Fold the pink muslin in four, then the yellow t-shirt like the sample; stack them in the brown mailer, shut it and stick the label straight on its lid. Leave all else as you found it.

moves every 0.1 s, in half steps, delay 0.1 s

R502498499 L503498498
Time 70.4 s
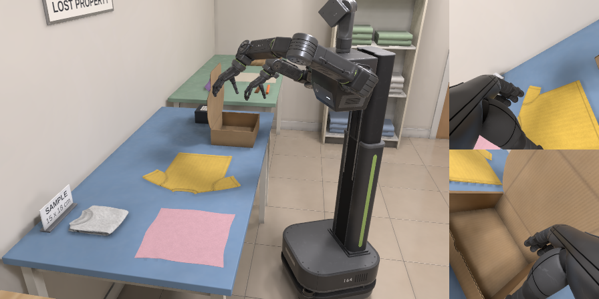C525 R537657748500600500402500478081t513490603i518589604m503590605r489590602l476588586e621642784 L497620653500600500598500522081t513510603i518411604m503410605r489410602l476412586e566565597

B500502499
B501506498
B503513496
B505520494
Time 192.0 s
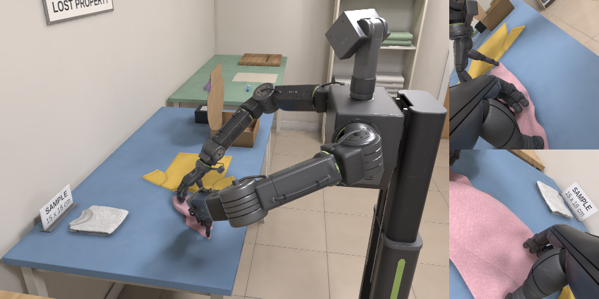C525 R464700569498600499412498453081t513493604i518585606m503586606r489587603l477585587e539614611 L481700518500600503499503400047t513490604i518430606m503431605r489432602l477430592e508620436

hold
hold
R505498497
hold
hold
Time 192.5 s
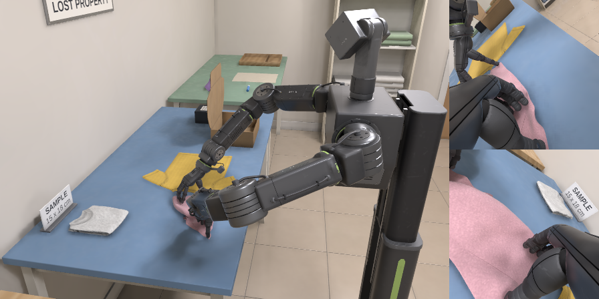C525 R464700569498600499412498453080t513493604i518585606m503586606r489587603l477585587e539614611 L481700518500600503499503400051t512493604i518429606m503429605r489429602l477427592e508620436

hold
R504498500t500501500i500499500m500498500r500499499l500497501 Lt500496500i500502500m500503500r500503500l500503500
R505498501500502500500t500507500i500494500m500492500r500493499l500493503 L501498497t500491500i500507500m500508500r500508500l500509500
R508498502500504500500t500510501i500491500m500489500r500489500l500489504 Lt500488500i500511500m500512500r500512500l500512500
R511496503500506500500t500510500i500493499m500489500r500488500l500488502 L502498496t500499500i500502500m500502500r500505500l500504500
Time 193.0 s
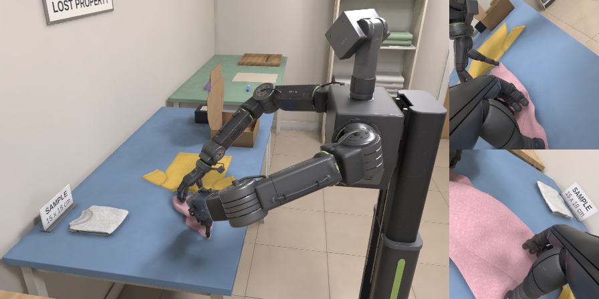C525 R464700569498600499412498453075t513495605i518582606m503583606r489584602l477580590e539614611 L481700518500600503499503400045t512489604i518432606m503432605r489432602l477431592e508620436

R512496505500508500500t500509499i500492499m500488500r500488500l499489500 L502498496t501490498i500505499m500502499r500505500l500504500
R512496505500508500500t500508499i500490499m500488499r500488500 L502498496t500499500i500504500m500502500
R514498503500508500500t500509500i500489500m500488500r500488500l499492499 L500496496t500497500i500505500m500505500
R512498505500508500500t500511500i500488500m500489500r500489500l500495500 Lt500499500m500500501r500502500l500502500
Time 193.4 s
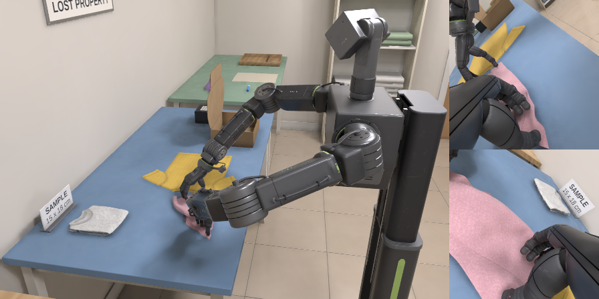C525 R466699570498600499410498457048t513508605i518570605m503568605r489568602l477564592e541614613 L481699518500600503499503400029t513480604i518439605m503438605r489440602l476439592e508620435

R514498503500508500500t500511500i500490500m500495500r500495500l500496500 L500496496t501484496i500508498m500503499r500504500l500504500
R512498505500508500500t500506500i500495500m500496500r500496500 Lt500500501i500500499m500501500r500499500l501500500
R512498505500508500500t500504500i500497500 L502498496t500497500i500502500m500503500r500499500
R512498505500508500500 L502498496t499507502i500496501m500500501r500498500l500498500
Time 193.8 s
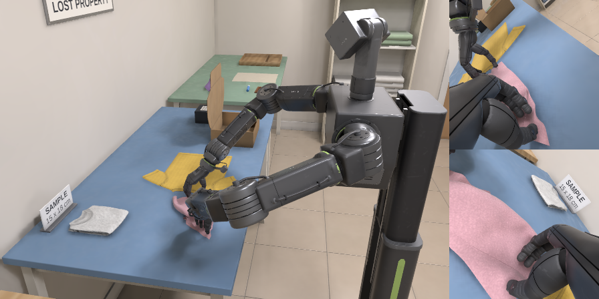C525 R467699571498600499408498461026t513519605i518558605m503558605r489559602l476559592e543616615 L481699517500600503499503400017t513473603i518445604m503441605r489443602l477442592e508620435

R512496505500508500500t500509498i500494499m500497499 L501498495
R512496505498508501500t500501500i500499500m500500499
R512496505500508500500i500501500m500501500 L500498496t500502500
R509498504500508500500
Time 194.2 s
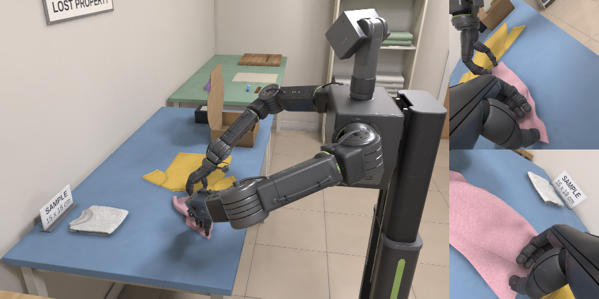C525 R469699572498600499406498466017t513525604i518554605m503555605r489557602l476559592e545617617 L481699516500600503499503400025t512479605i518442605m503442606r489441602l477440592e508620434

R508498502 L501498497
R508498502500504500500 L502498496
hold
hold
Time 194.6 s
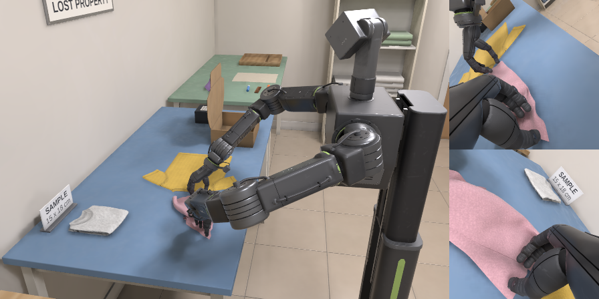C525 R470699573498600499405498469022t513522605i518556605m503557605r489557602l476559592e547618618 L480699516500600503499503400026t512480604i518442605m503442606r489441602l477440592e508620434

hold
R502502499 L501500502t500498500i500502500m500502500r500502500l500502500
R501506497 L502504503t501495499m500502499
R501508497 L502506503t500498500
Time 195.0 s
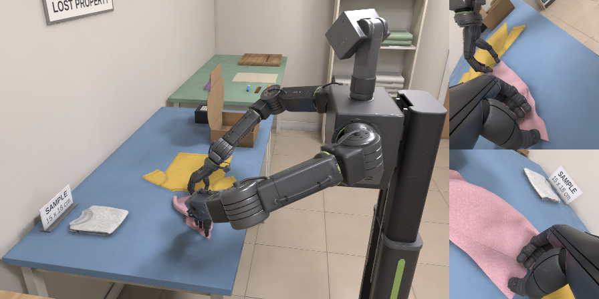C525 R471699573498600499405498470022t513522605i518556605m503557605r489557602l476559592e547618618 L480699516500600503499503400024t512479604i518442605m503442606r489442602l477441592e508620434

R501508497 L502506503t500495499i500502499m500502499
R502506499 L502506503t500501500i500501500m500500501
R503506498 L502506503
R503504498
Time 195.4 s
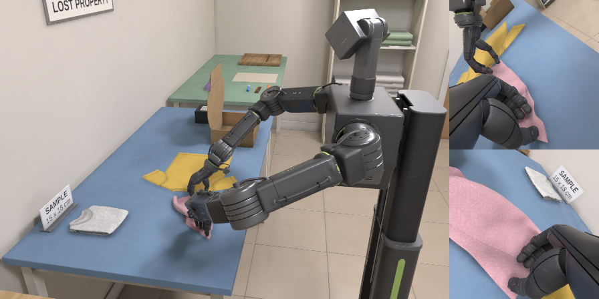C525 R470700573498600499405498470022t513522605i518556605m503557605r489557602l476559592e546619618 L480700517500600503499503400019t513476604i518444605m503444605r489443602l477442592e508621435

hold
R502500499 Lm500500499
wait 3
L503500501
R502504499 L503502501
L502504499
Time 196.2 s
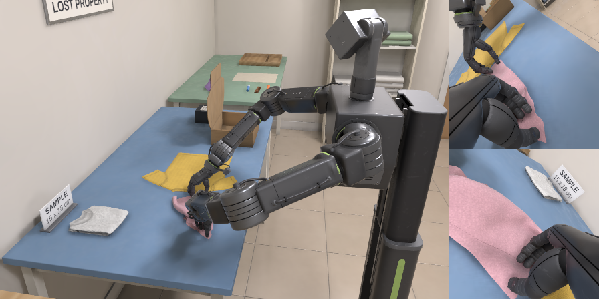C525 R470701573498600499405498470022t513522605i518556605m503557605r489557602l476559592e546619618 L481701517500600503499503400021t513478604i518444605m503444605r489443602l477442592e508621435

L502504499
R502506499t499500500 L502504499i500499500
L502506499
Lt500500501
